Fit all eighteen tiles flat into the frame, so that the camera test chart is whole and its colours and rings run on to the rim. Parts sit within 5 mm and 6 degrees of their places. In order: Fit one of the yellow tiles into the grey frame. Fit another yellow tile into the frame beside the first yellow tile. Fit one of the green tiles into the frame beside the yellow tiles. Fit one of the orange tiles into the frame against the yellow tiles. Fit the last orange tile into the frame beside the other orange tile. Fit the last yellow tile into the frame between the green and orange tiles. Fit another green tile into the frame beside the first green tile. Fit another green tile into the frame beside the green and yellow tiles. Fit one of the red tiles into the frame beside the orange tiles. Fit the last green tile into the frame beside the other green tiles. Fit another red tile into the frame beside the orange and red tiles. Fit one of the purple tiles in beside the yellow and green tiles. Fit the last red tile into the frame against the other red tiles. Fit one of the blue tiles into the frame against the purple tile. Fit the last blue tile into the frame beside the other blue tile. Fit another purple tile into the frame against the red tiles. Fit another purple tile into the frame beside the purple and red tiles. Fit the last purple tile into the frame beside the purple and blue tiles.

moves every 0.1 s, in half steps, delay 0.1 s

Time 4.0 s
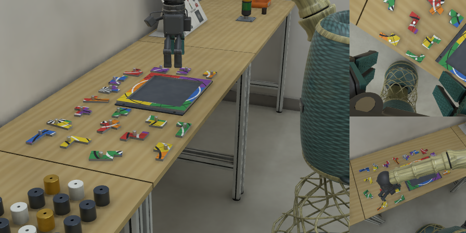C526 R500625605500600501508499600112e575528690

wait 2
R500502500e496492500
Re492484497
Re490476495
Re488474496
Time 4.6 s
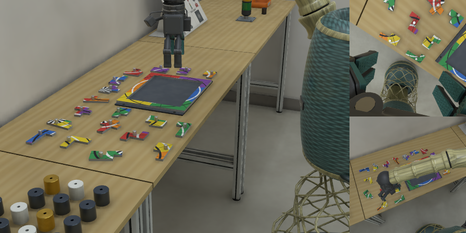C526 R500625605500600501508499600112e574527690

Re488470496
R500500500e487470494
Re490472495
Re492478497
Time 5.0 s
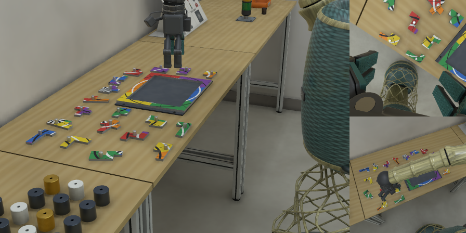C526 R500625605500600501508499600112e571520689

R502498499e495484498
hold
hold
hold
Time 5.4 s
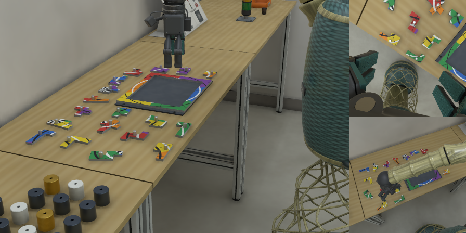C526 R500625605500600501508499600112e570517688

B505500502
B518500506
B531500510
B535500512
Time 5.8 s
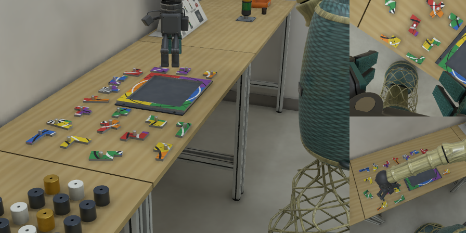C526 R496625603499600501507499600112e566517688

B529500511
B516500507
hold
hold
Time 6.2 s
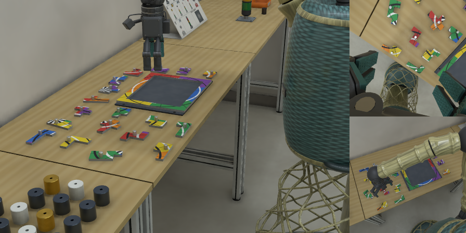C526 R485625600500600501504499600112e552517686

hold
hold
hold
hold
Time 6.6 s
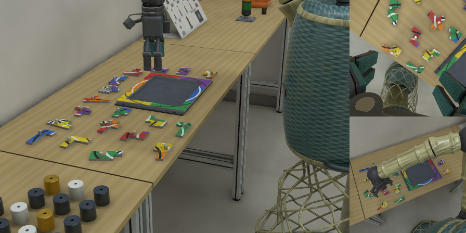C526 R485625600500600501504499600112e552517686

hold
hold
R487510498500500500460
R470522498500500500460
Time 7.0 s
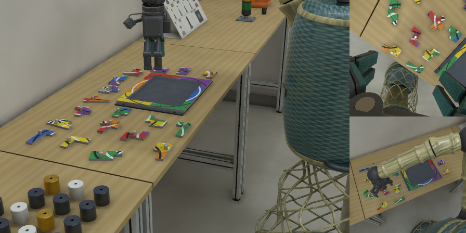C526 R485625600500600501504499600112e552517686

R448540497500500500460
R429554497500500500460e442538478
R416564495500500500460e432550475
R410570495501500502472e429556472
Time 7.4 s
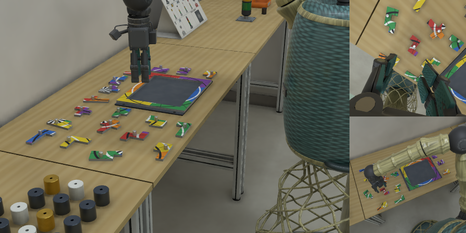C526 R475633600500600501504499600055e544522682

R410570495
R409570493
R409568493
R407570494e437572475
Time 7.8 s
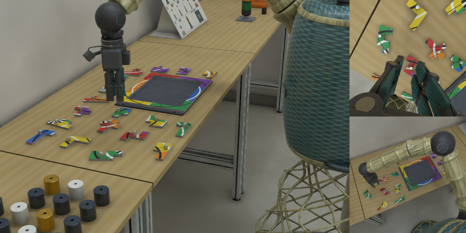C526 R453650598500600501504499600027e528535675

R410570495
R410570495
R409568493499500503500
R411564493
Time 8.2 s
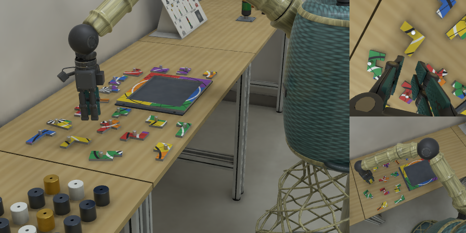C526 R433665597501600501504499600027e515552669

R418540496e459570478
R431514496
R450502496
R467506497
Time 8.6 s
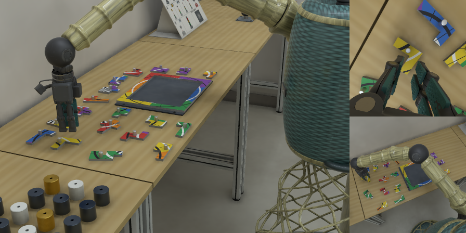C526 R418673597501600501504499600027e505567663

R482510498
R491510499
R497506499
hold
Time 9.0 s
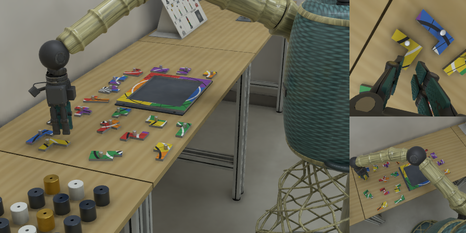C526 R413675596500600501504499600027e503572661

hold
hold
R482502496
R459506493
R450508490
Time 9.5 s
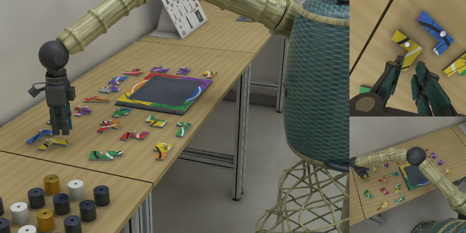C526 R411675596500600501504499600027e503573660

R452506489
R454506490498498501500
R455508492
R471516495
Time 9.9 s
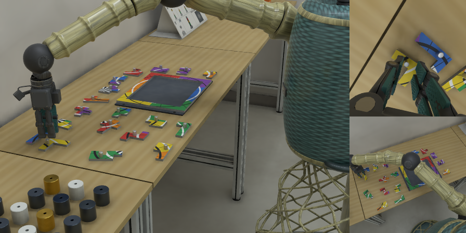C526 R401677594500600500504500600027e499584653

R490522497e494524496
R502522499e497512503
R500518500e499508503
R499512498e498506501
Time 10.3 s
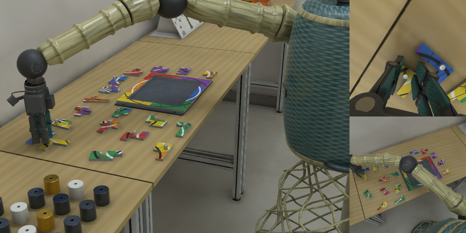C526 R397681593500600500503500600027e497591651

R502508499
hold
R500500500
hold
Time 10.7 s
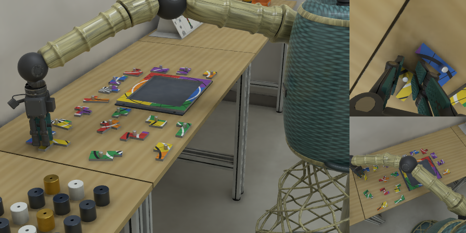C526 R397683593500600500503500600027e497592651

R500500500500500500480
hold
hold
hold
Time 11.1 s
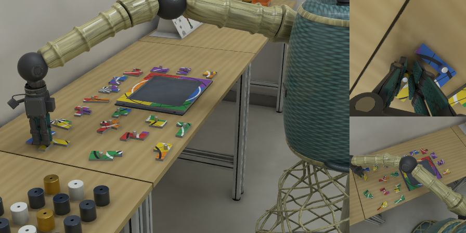C526 R397683593500600500503500600011e497592651

hold
hold
R502466499
R503434501
R510434511500488500500
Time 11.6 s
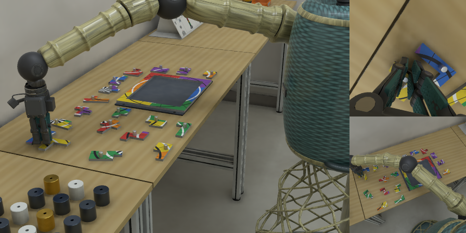C526 R397681593500600500503500600011e498590651

R523460524500474500500
R538482544500456500500e511450570
R554494560500440500500e515450592
R565496571500428500500e519452605
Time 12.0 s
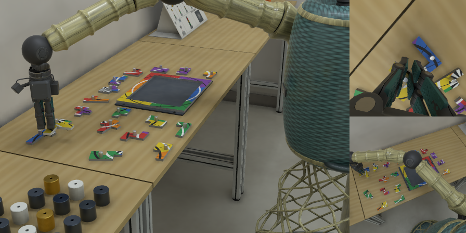C526 R402671599499600500484500599011e500580660

R570498575500422500500e521458611
R570498575501420497500
R571500577501420497500
R571500577499420498500e531482610
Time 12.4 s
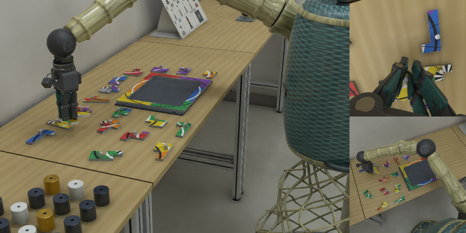C526 R416671614499600500434499575011e505570683

R571500577499420498500e532494612
R571500577502420499500e535498608
R571498577502420499500
R571500577501420497500
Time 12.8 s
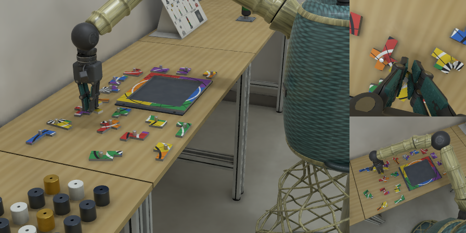C526 R432671631499600500403499523011e513567707

R571500577499420498500e546512603
R569500578499420498500e550516601
R572500579502420499500e553518598
R570500575502420499500e556520595
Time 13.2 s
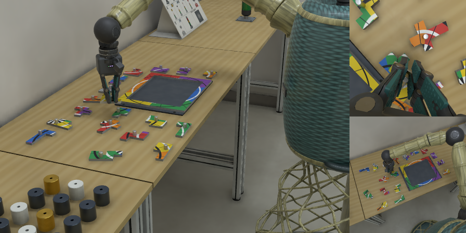C526 R447671648499600499407499463011e524568730

R570500575500420500500e561524591
R571500577499418498500e565526590
R569500578501420497500e567528585
R562500570502428499500e563526573
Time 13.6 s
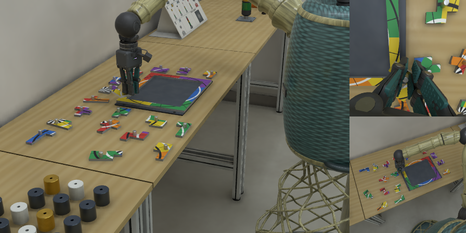C526 R461671662499600499438499422011e537573750

R554502558502440499500e558526563
R538506542502456499500
R524514528502472499500
R513522513501484497500
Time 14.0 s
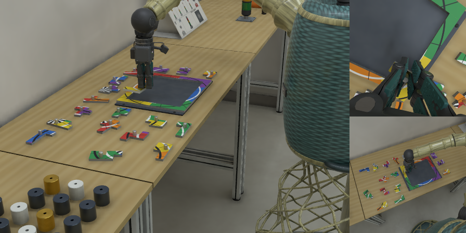C526 R474671676499600499483499401011e549578764

R506526504
R501520502500498500500
R500512500
hold
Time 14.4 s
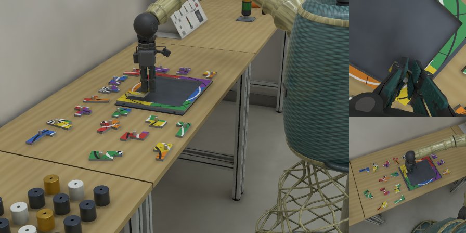C526 R476676679501600500494500400011e550580765

hold
R500500500
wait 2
R500504500
R499506503
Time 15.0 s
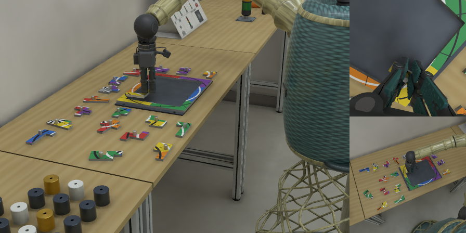C526 R476677679500600500494500400011e550580765

R499508503
R500510500
R500510500
R500508500
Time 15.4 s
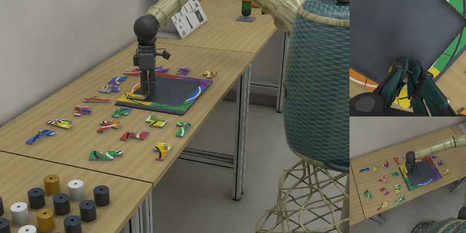C526 R476679680500600500494500400011e550581765

R499508498
R499510496
R497508497
hold
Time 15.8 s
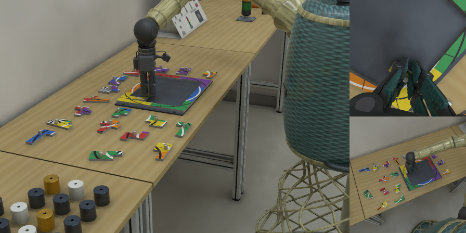C526 R476681680500600500494500400011e549582765

hold
R500500500500500500510
R500500500500500500507
hold
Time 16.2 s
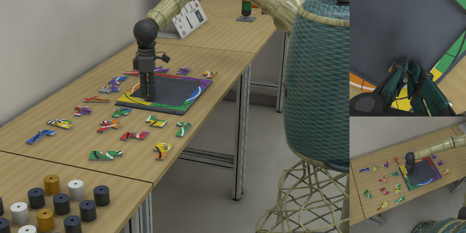C526 R475681679500600500494500400012e548582765

hold
hold
hold
R501474497e508498506
R501450496500500500509
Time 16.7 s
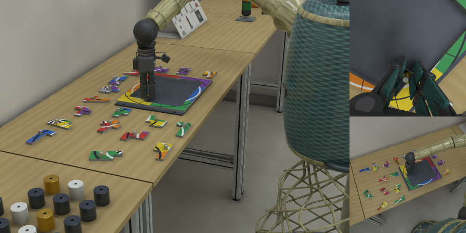C526 R475682680500600500494500400018e548582765

R504452482
R510472461
R516490429500498500500
R520496404e451478449
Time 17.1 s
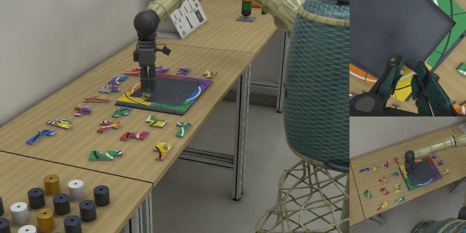C526 R476673675500600500494500400027e549578764

R525498388500498500500e440478436
R526500379500496500500e436476425
R527502376e436476418
R528500378499496498500e438478413
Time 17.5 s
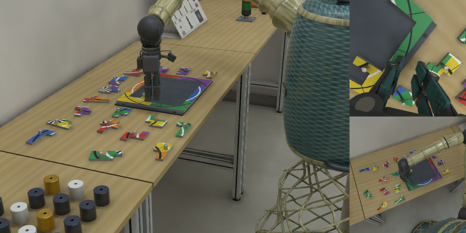C526 R481673652500600500496500400027e537573750

R527498376e441480408
R527500376498498501500e443482403
R526500379498496501500e447484402
R525500377e450488397
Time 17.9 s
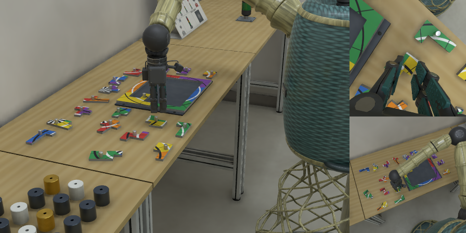C526 R487673625500600500498500400027e523568729

R526500379500496500500e455490393
R526500379e459494394
R524500390498498501500
R522500410497498499500
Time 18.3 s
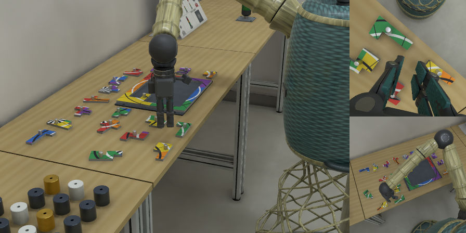C526 R493673599500600501501501400027e513565705

R515506433
R508514457498498501500e484510461
R503518478
R501518491
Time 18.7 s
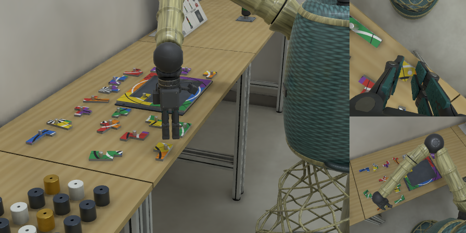C526 R496674583500600500503500400027e509565691

R501512497
hold
hold
R500500500
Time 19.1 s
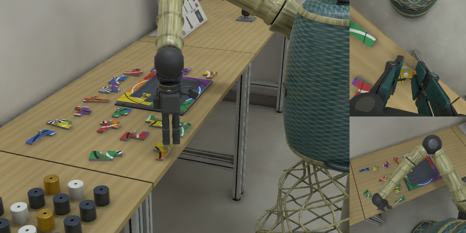C526 R496677582500600500503500400027e508566689

R500502500
R497512499
R497522497
R497526497
R499524498
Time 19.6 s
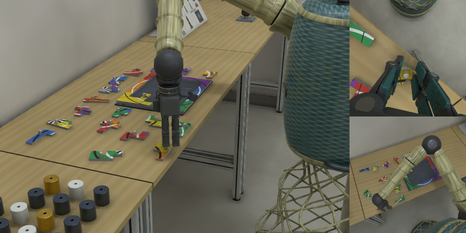C526 R496679582500600500503500400027e507567688

R500514500
R500506500
R500502500
R500500500500500500480
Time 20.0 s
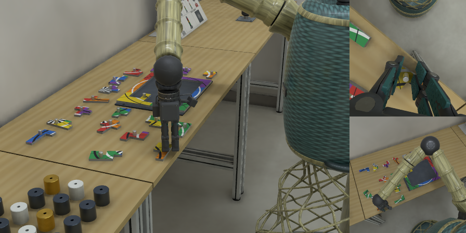C526 R496683582500600500503500400027e506569687

R500500500
hold
hold
hold
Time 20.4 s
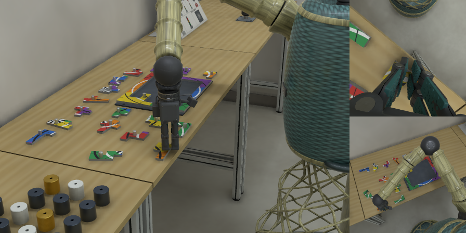C526 R496683582500600500503500400011e506569687

hold
R502466499e508490512
R501436502500502500500e517476519
R496438514500512500500e522470526
R489462529500526500500e519476531
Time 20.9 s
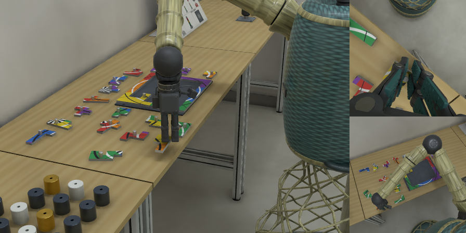C526 R496674582500600499501499400011e508566689

R478484554502546499500e523476543
R473496575501562497500e527476554
R472498586500572500500e534476562
R469498593500580500500e539474563
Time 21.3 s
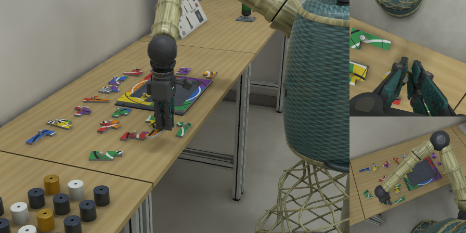C526 R491671595500600499464500407011e513561699

R467500596502582499500e540474560
R467498596502582499500e540474554
R467498596502582499500e541476551
R467498596502582499500e540478548
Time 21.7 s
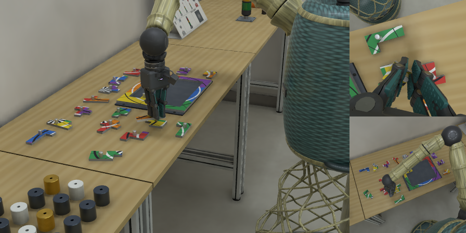C526 R485671614500600499420499439011e522556713

R465500596502582499500e541478545
R467500596502582499500e540480541
R467498596502582499500e538482538
R466498596502582499500e537480534
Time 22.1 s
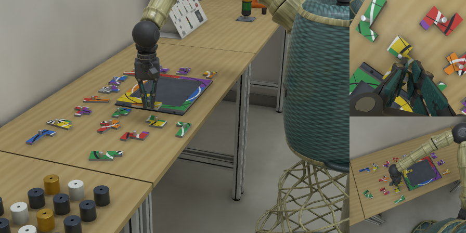C526 R477671638500600499400500505011e531552723

R467500596502580499500e535482528
R467500596502582499500e534484524
R467498594502582499500e530484519
R467498596502582499500e529484516
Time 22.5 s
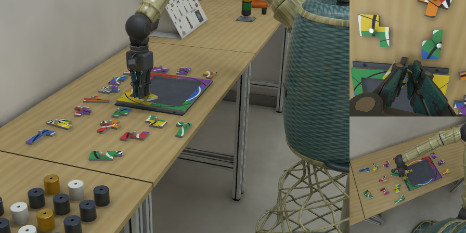C526 R470671659500600499422501562011e539548731

R467498596502582499500e525486512
R469498593502580499500e520488510
R470498584503572501500e516488505
R474500572503562501500e511492501
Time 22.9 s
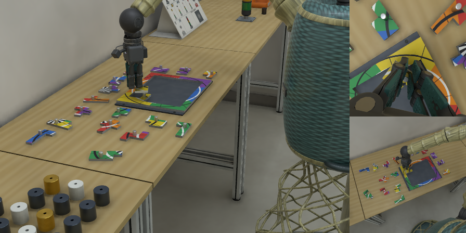C526 R463671680500600499472501596011e545546735

R482508551502544499500e502498499
R488516534502530499500
R493528517502516499500
R498532505500506500500
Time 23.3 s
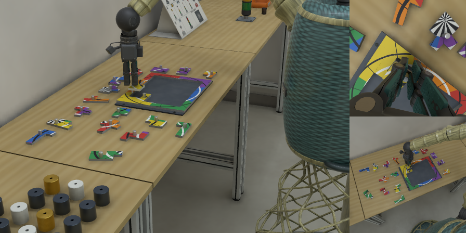C526 R459674690500600500502500600011e546545735

R500526500
R502514499
hold
hold
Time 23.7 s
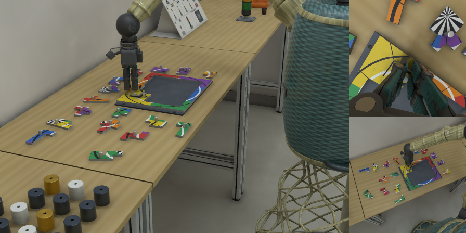C526 R459679690500600500504500600011e543547734

hold
hold
hold
R499498498
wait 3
R501500497
R505502496
R505502496
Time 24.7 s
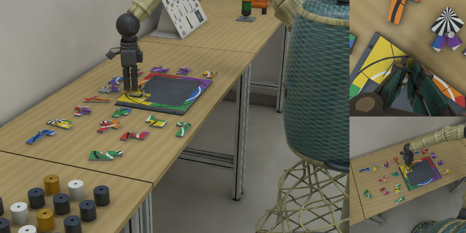C526 R459679690500600500504500600011e543547734

hold
R500502500
R500508500
R502510499
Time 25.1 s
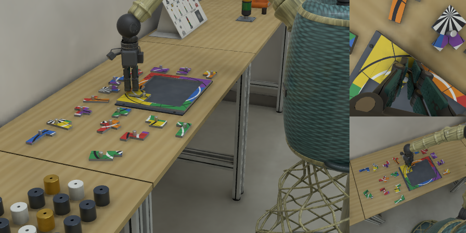C526 R460679690500600500504500600011e543547734

R501510497
R499508498e494506502
Re497506503
hold
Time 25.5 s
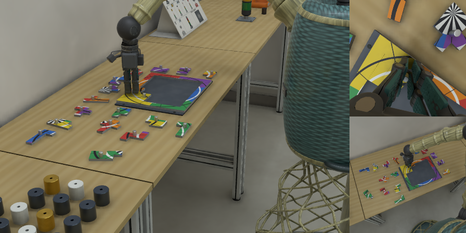C526 R460681690500600500504500600011e542548734

hold
hold
R499500498500500500510
R499500498500500500507
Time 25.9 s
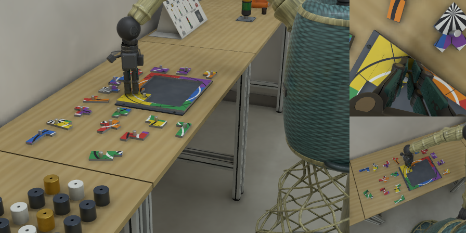C526 R460682690500600500504500600011e542548734

hold
R502500499
hold
hold
